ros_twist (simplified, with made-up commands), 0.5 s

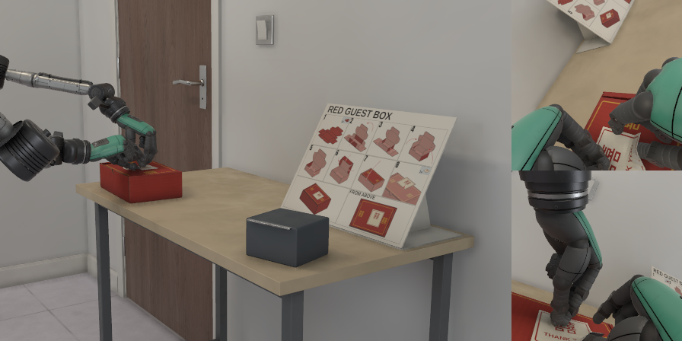R 504 214 837, 69 26 -68, 72 -8 69, 3, tips 16 41 125, 14 73 127, 7 45 63, -10 43 56, -21 41 51. L 534 257 834, 5 -8 -100, -87 48 -8, 0, tips 14 -43 123, 19 -50 125, 5 -47 124, -10 -43 56, -22 -41 51. Base. Camera 223 -1541 1146, 33 93 -18, 94 -33 1

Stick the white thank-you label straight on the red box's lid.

right_twist: {linear: {x: 0.003, y: 0.000, z: -0.003}, angular: {x: 0.00, y: 0.00, z: 0.00}}
right_gripper: {position: 0.008}
right_thumb: {thumb_x: 0.000, thumb_y: 0.000, thumb_z: 0.000}
right_index: {index_x: -0.003, index_y: 0.021, index_z: 0.000}
right_middle: {middle_x: 0.000, middle_y: 0.000, middle_z: 0.000}
right_ring: {ring_x: 0.000, ring_y: 0.000, ring_z: 0.000}
right_little: {little_x: 0.000, little_y: 0.000, little_z: 0.000}
left_twist: {linear: {x: 0.000, y: 0.000, z: 0.000}, angular: {x: 0.00, y: 0.00, z: 0.00}}
left_gripper: {position: 0.000}
left_thumb: {thumb_x: 0.000, thumb_y: 0.000, thumb_z: 0.000}
left_index: {index_x: 0.000, index_y: 0.000, index_z: 0.000}
left_middle: {middle_x: 0.000, middle_y: 0.000, middle_z: 0.000}
left_ring: {ring_x: 0.000, ring_y: 0.000, ring_z: 0.000}
left_little: {little_x: 0.000, little_y: 0.000, little_z: 0.000}
cmd_vel: {linear: {x: 0.000, y: 0.000}, angular: {z: 0.000}}
